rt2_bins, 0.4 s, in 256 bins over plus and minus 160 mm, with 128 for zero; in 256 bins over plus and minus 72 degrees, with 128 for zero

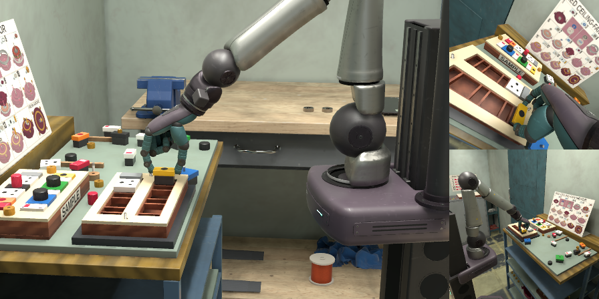R 461 -15 85, 1 0 -100, 98 -22 1, 24, tips 16 20 124, 16 73 125, 7 45 63, -10 43 56, -22 42 51. Base. Camera 509 1387 547, -12 -95 -29, -99 12 0

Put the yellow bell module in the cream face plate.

0 128 128 125 128 128 128 231 128 128 128 128 128 128 128 128 128 128 128 128 128 128 128 128 128 128
